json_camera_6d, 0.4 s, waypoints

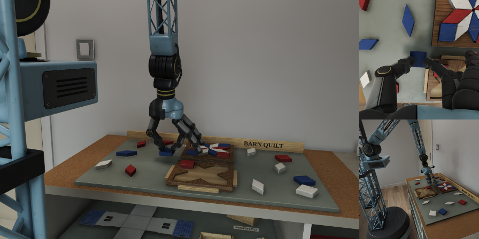R -41 87 1072, 2 92 39, 98 6 -18, 21, tips 0 -23 176, 30 113 166, 0 21 179, -30 113 166. Camera 391, 2 -98 -21
{"arm": {"position": [-0.041, 0.087, 1.072], "rotation": [0.193, -0.387, 0.902, 0.981, 0.060, -0.184], "gripper": 0.021, "thumb": [0.000, -0.023, 0.176], "index": [0.030, 0.113, 0.166], "middle": [0.000, 0.021, 0.179], "ring": [-0.030, 0.113, 0.166]}}

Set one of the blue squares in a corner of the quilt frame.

{"arm": {"position": [0.098, 0.081, 1.000], "rotation": [0.396, -0.367, 0.842, 0.917, 0.108, -0.384], "gripper": 0.006, "thumb": [0.000, -0.019, 0.175], "index": [0.030, 0.113, 0.166], "middle": [0.000, 0.016, 0.177], "ring": [-0.030, 0.113, 0.166]}}
